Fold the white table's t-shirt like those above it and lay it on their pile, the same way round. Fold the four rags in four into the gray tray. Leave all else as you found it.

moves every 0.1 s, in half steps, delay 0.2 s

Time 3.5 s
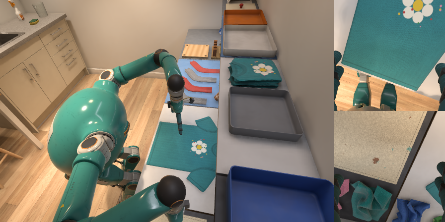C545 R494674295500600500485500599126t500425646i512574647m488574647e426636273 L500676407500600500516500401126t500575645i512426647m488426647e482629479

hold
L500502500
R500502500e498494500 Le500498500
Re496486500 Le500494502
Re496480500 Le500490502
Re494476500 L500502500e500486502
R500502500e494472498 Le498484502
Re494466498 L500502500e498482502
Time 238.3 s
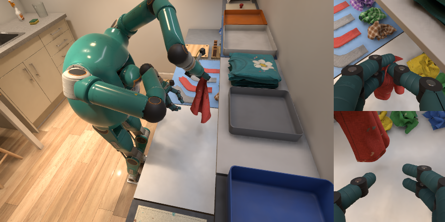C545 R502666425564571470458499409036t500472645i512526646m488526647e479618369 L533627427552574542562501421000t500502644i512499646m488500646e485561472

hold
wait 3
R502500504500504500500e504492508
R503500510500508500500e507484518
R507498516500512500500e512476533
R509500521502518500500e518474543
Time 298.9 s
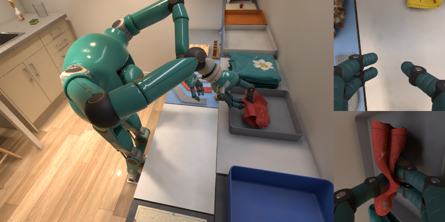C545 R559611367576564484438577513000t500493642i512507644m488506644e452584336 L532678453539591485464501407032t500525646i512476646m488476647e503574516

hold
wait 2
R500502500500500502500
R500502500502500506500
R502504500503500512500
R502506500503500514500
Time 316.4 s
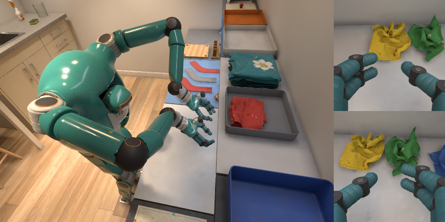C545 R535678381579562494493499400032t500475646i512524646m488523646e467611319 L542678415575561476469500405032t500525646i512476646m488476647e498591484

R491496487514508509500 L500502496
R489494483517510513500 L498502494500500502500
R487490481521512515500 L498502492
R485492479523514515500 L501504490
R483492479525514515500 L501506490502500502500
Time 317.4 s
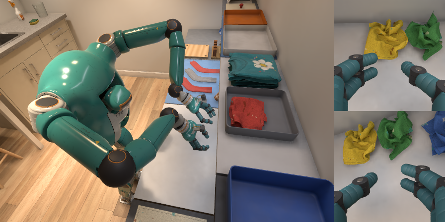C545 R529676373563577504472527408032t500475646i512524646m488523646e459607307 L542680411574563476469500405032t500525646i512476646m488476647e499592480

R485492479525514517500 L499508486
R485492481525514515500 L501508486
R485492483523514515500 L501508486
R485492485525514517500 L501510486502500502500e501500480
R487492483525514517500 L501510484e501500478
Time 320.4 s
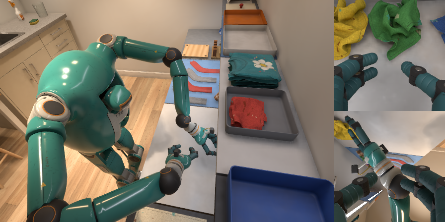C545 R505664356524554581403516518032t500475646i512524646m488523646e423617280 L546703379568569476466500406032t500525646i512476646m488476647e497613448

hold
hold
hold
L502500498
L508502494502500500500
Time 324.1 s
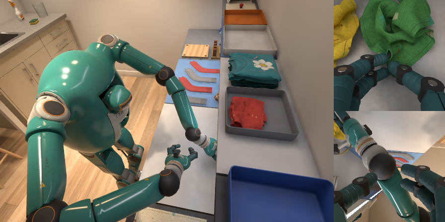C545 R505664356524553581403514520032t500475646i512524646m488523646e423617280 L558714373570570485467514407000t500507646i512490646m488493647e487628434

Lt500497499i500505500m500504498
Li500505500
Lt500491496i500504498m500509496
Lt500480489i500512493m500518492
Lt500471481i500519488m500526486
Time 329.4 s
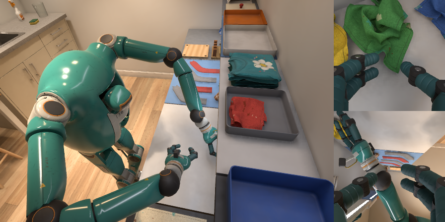C545 R505664356524553581403514520032t500475646i512524646m488523646e423617280 L554709377554574461436506423030t500524645i512478647m488477646e497616449

L515518485504488496500
L517516487502494498500
L517510489
L515508491
L512504493
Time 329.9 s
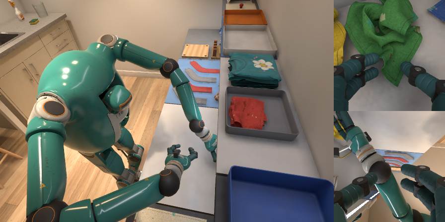C545 R505664356524553581403514520032t500475646i512524646m488523646e423617280 L558713373561573468444510417030t500524645i512478647m488477646e493622442

hold
hold
hold
Lt500496500i500505500m500504500
hold
Lt500496500i500505500m500504500
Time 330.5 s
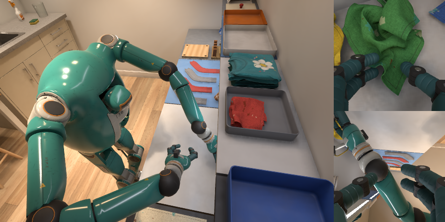C545 R505664356524553581403514520032t500475646i512524646m488523646e423617280 L560714372561573468444510418029t500524645i512478647m488477646e491625439

Lt500496500i500505500m500504500
Lt500496500i500505500m500504500
Lt500496500i500505500m500504500
Lt500496500i500505500m500504500
Lt500496500i500505500m500504500
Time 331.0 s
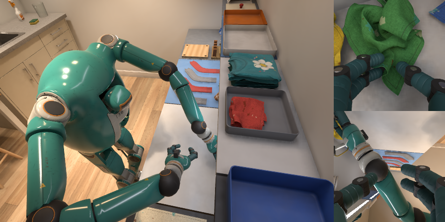C545 R505664356524553581403514520032t500475646i512524646m488523646e423617280 L560714372561573468444510418016t500517645i512486647m488483646e491625439

Lt500496500i500505500m500504500
Lt500496500i500505500m500504500
Lt500496500i500505500m500504500
Lt500496500i500506499m500504500
Lt500496500i500506499m500504500
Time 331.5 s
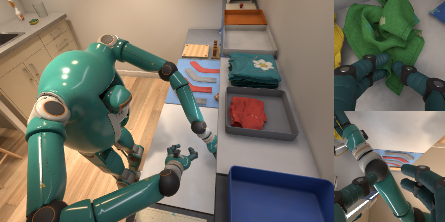C545 R505664356524553581403514520032t500475646i512524646m488523646e423617280 L560714372561573468444510418003t500511645i512493647m488490646e491625439

Lt500496500i500505500m500504500
Lt500496500m500505500
Lt500495500m500505500
Lt500495500m500505500
Lt500497499m500502499
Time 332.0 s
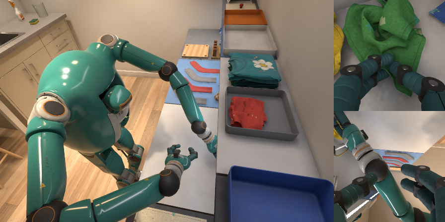C545 R505664356524553581403514520032t500475646i512524646m488523646e423617280 L560714372561573468444510418000t500507646i512498647m488494647e491625439

Lt500489495i500509496m500509496
Lt500483491i500513493m500514493
hold
Lt500485492
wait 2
L498492500e502486498
L494484502e506476502
L492470506498498500500
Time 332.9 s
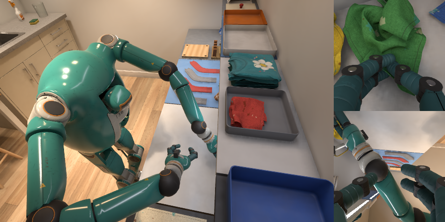C545 R505664356524553581403514520032t500475646i512524646m488523646e423617280 L560714372561573468444510417000t500505646i512500646m488494647e491625439

L487462509498500502500
L485452509498500502500t500485492
L481450511498500502500i500512494
L477448513498500504500t500484491m500515493
L477448513496500504500t500483491i500513494
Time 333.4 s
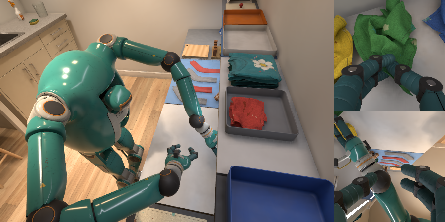C545 R505664356524553581403514520032t500475646i512524646m488523646e423617280 L556704374560573467445509417000t500505646i512500646m488494647e495615443

L477450513i500513493m500516492
L477454515498500502500t500482490e506450526
L475454515498502502500i500514493e505450524
L473456518498502502500t500481489i500514492m500517491
L469458518
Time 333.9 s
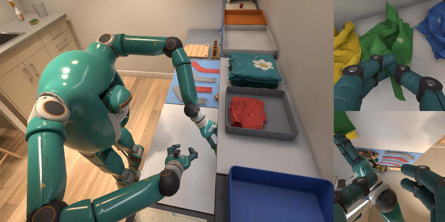C545 R505664356524553582403514520032t500475646i512524646m488523646e423617280 L549689378559573465444505417000t500504645i512500646m488495647e498598453

L467458520500502502500t500480489i500515492m500518491
L467458522500502504500
L467458522t500479488m500519491
L467460522498502502500i500516491m500519490
L467460522498502502500t500479487e492458530
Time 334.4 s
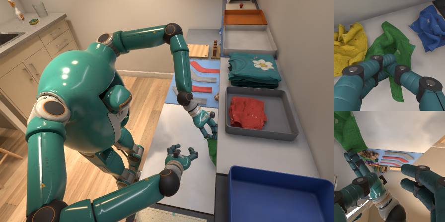C545 R505664356524553582403514520032t500475646i512524646m488523646e423617280 L541678383557574463443503418000t500504645i512501646m488495647e498587462

L467460522m500520490
L469458520500502502500t500478486i500517490m500520489
L473456520500502504500t500478486i500518490m500521489
L475454521
L475456521t500477485i500518489m500521488
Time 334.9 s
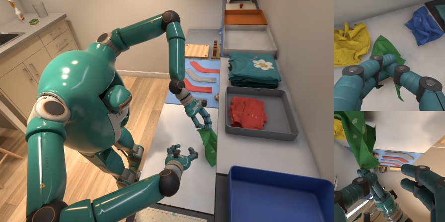C545 R505664356524553582403514520032t500475646i512524646m488523646e423617280 L532666389555574461442501419000t500503645i512501646m488495647e496577471

L475456519502500504500i500519489e481454521
L477452519t500477485m500522488e477450519
L477452519502502502500t500476485e475452521
L477452519502502502500t500476484i500520488m500522487
L479452519t500476484m500522487
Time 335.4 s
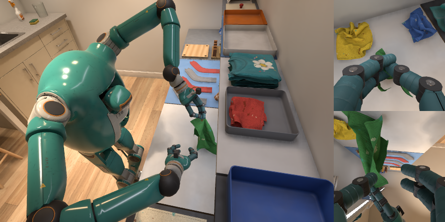C545 R505664356524553582403514520032t500475646i512524646m488523646e423617280 L526655394553576462441500419000t500502644i512501646m488496647e492567476

L479452519502500502500t500476484m500523487
L479450517502500504500i500520487
L481450517502502504500t500477484m500522487e465456520
L481450519502502502500
L483454517502500502500
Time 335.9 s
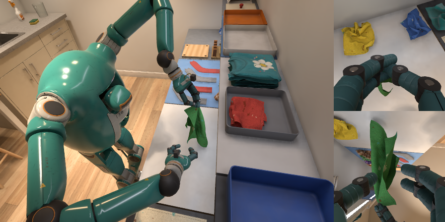C545 R505664356524553582403514520032t500475646i512524646m488523646e423617280 L520641399551577462441499419000t500500643i512503645m488498646e484557483

L487460513502500502500
L491468510
L494478508502500500500
hold
hold
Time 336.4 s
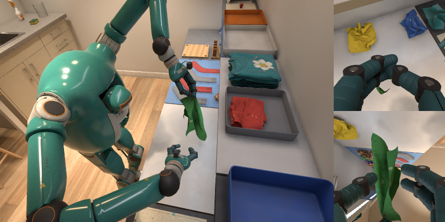C545 R505664356524553582403514520032t500475646i512524646m488523646e423617280 L516631403550578463440500420000t500500643i512503645m488498646e477549489

L500500500
hold
hold
hold
hold
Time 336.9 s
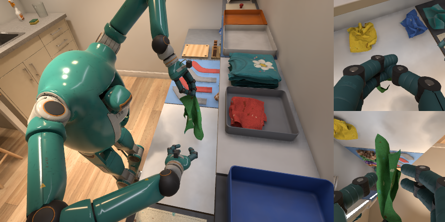C545 R505664356524553581403514520032t500475646i512524646m488523646e423617280 L516630403550579463440500420000t500500643i512503645m488498646e476548489

hold
hold
hold
hold
hold
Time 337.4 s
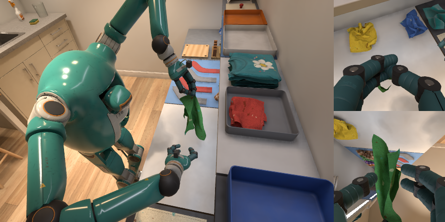C545 R505664356524553581403514520032t500475646i512524646m488523646e423617280 L516630403550579463440500420000t500500643i512503645m488498646e476548489

hold
hold
hold
hold
hold
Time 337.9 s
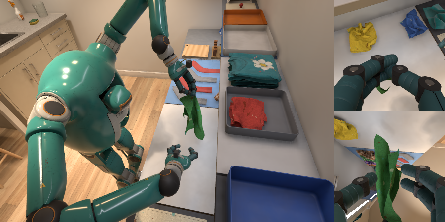C545 R505664356524553581403514520032t500475646i512524646m488523646e423617280 L516630403550579463440500420000t500500643i512503645m488498646e476548489

hold
hold
hold
hold
hold
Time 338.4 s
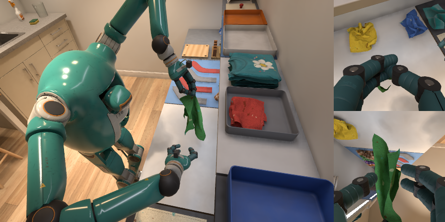C545 R505664356524553581403514520032t500475646i512524646m488523646e423617280 L516630403550579463440500420000t500500643i512503645m488498646e476548489

hold
hold
hold
hold
hold
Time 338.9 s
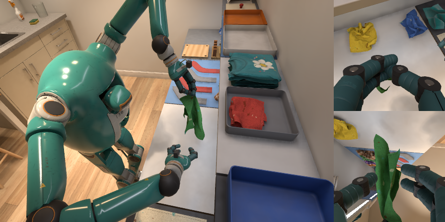C545 R505664356524553581403514520032t500475646i512524646m488523646e423617280 L516630403550579463440500420000t500500643i512503645m488498646e476548489

hold
hold
hold
hold
R500500502t500501500
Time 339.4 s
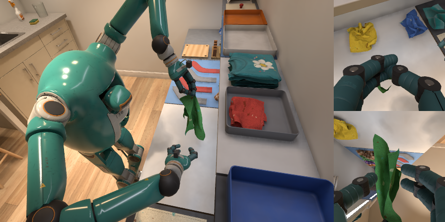C545 R505664356524553581403514520032t500475646i512524646m488523646e423617280 L516630403550579463440500420000t500500643i512503645m488498646e476548489

R500500508500502500500t500503499i500499500m500498500
R497500516502504500500t500512496i500492498m500492498
R495500526502508502500t500503499i500499500m500498500
R492502534502510504500t500510497i500492498m500492498e504486500
R492500542502510504500t500496502i500501501m500502501
R491500548502512504500
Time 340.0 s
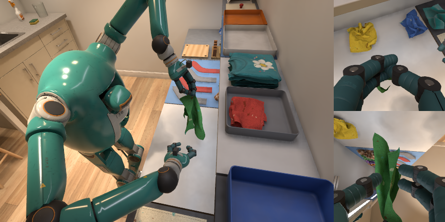C545 R504664359526552581404513523020t500482643i512520645m488519645e423617280 L516630403550579463440500420000t500500643i512503645m488498646e476548489

R491502550502514504500
R491502548502514504500t500497501i500502501
R491502548502512504500
R491502550502512506500
R491500550502512506500
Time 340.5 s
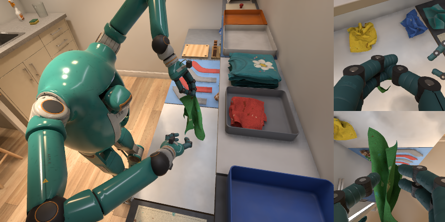C545 R502664371533552578406509534025t500478645i512521646m488520646e426613280 L516630403550579463440500420000t500500643i512503645m488498646e476548489

R491500550502512504500
R491500546504510504500
R492498536504508504500e563396554
R492500530502508504500
R495500526500508504500
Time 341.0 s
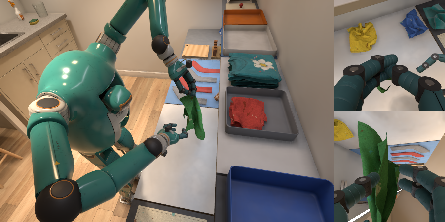C545 R500664384539552576410504544026t500478645i512521647m488521646e437599286 L516630403550579463440500420000t500500643i512503645m488498646e476548489

R496502528500510504500
R494504528500510504500
R495502524500508502500
R497502516
hold
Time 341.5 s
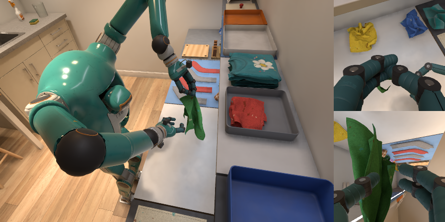C545 R498664392544553573414501551026t500478645i512521647m488521646e451578303 L516630403550579463440500420000t500500643i512503645m488498646e476548489

hold
hold
hold
hold
R502500504
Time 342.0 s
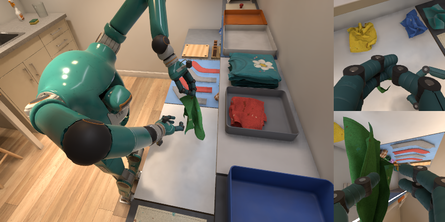C545 R498665394545553572415501552026t500478645i512521647m488521646e453577306 L516630403550579463440500420000t500500643i512503645m488498646e476548489

R504502508500502500500
R507504514
R509504519500504500500e520492531
R511504523500504500500e522490537
R512504527500504500500
R514504527500506500500
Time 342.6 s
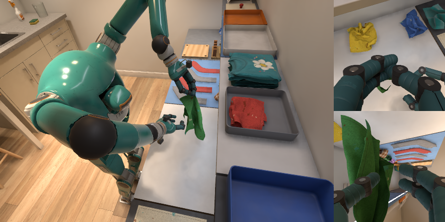C545 R499665397546553571416500554026t500478645i512521647m488521646e456576310 L516630403550579463440500420000t500500643i512503645m488498646e476548489

R513506525
R515504525
R517502523
R515502521
R513500519
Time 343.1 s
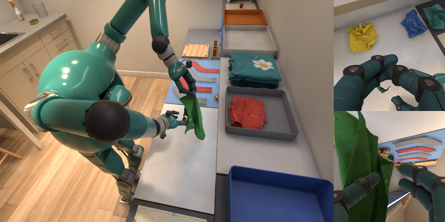C545 R503667404548553570418501557026t500478645i512521647m488521646e462576321 L516630403550579463440500420000t500500643i512503645m488498646e476548489

R511500513
R508500508
R504500504
R502500502
hold
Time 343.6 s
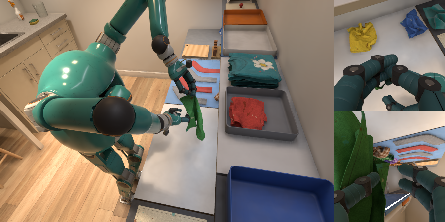C545 R506667408548553570417500556026t500478645i512521647m488521646e464576323 L516630403550579463440500420000t500500643i512503645m488498646e476548489

hold
hold
hold
Rt500505500i500495500m500496500
hold
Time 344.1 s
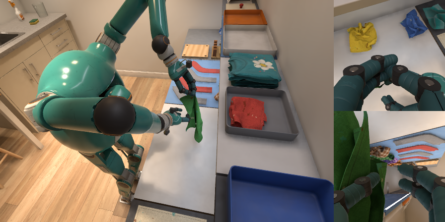C545 R506667408548553570418501557026t500478645i512521647m488521646e464576324 L516630403550579463440500420000t500500643i512503645m488498646e476548489

Rt500505500i500495500m500495500
Rt500505500i500495500m500495500
Rt500505500i500495500m500495500
Rt500505500i500495500m500495500
Rt500505500i500495500m500495500
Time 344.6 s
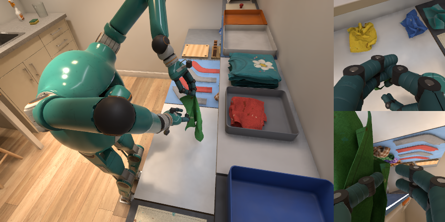C545 R506667408548553570417501557013t500485645i512515647m488515646e464576324 L516630403550579463440500420000t500500643i512503645m488498646e476548489

Rt500505500i500495500m500495500
Rt500505500i500495500m500495500
Rt500505500i500494500m500495500
Rt500505500i500494500m500495500
Rt500505500i500494500m500495500
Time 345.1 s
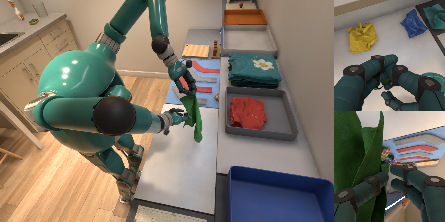C545 R506667408548553570418501557000t500491645i512508647m488509647e464576324 L516630403550579463440500420000t500500643i512503645m488498646e476548489

Rt500505500i500495500m500495500
Rt500504498i500496498m500497498
Rt500514493i500488494m500489495
Rt500524486i500480489m500481490
Rt500530479i500475485m500476486
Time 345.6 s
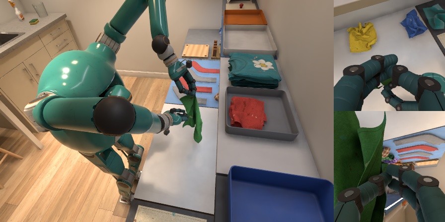C545 R506667408548553570418501557000t500495646i512504648m488504647e464576324 L516630403550579463440500420000t500500643i512503645m488498646e476548489

Rt500528481
Rm500478487
Rt500522484i500481489m500481489
hold
hold
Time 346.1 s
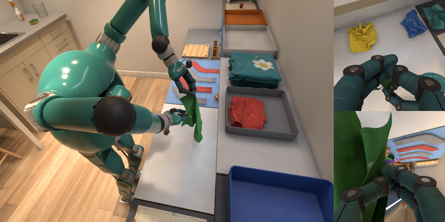C545 R506667408548553570418501557000t500503643i512497644m488498644e464576324 L516630403550579463440500420000t500500643i512503645m488498646e476548489

hold
Ri500481488
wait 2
R498500498500504500500t500520485i500483489m500484490
R494500498500506500500t500507494i500496496m500496496
R490500495502508500500t500487501i500514501m500513501e503490514
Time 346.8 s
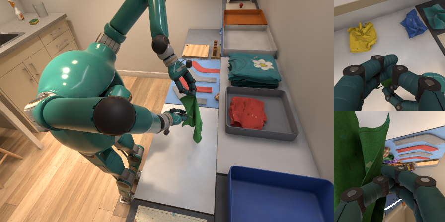C545 R506667408548553570418501557000t500503643i512497645m488498644e464576324 L516630403550579463440500420000t500500643i512503645m488498646e476548489

R488500495502510500500t500480502i500520502m500521502e503490514
R486500493502512500500t500478504e501494512
R486498491500514498500t500480505i500518503e500496506
R484500491500516498500e502502502
R484502493502516498500e504508500
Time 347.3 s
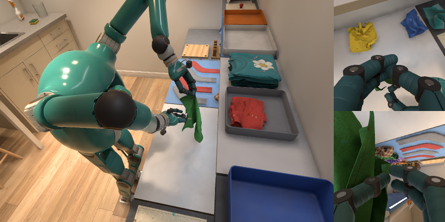C545 R504667407554552566422500563007t500488644i512512645m488514646e464574326 L516630403550579463440500420000t500500643i512503645m488498646e476548489

R486500493502514498500e504508500
R484500491502514500500e502510498
R484502491502514500500e504514494
R488498493500512498500e502512494
R490500495500510498500
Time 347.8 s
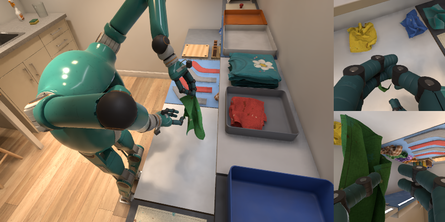C545 R500667404563551559432500573023t500479645i512520646m488520646e465576327 L516630403550579463440500420000t500500643i512503645m488498646e476548489

hold
R496502498500502500500
hold
R500500500
hold
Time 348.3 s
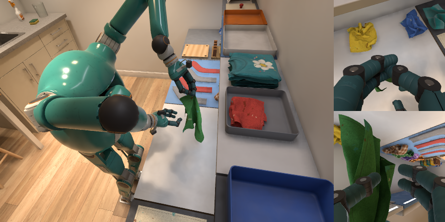C545 R498667403568550554438501578023t500479645i512520646m488520646e466578326 L516630403550579463440500420000t500500643i512503645m488498646e476548489

hold
hold
hold
hold
hold
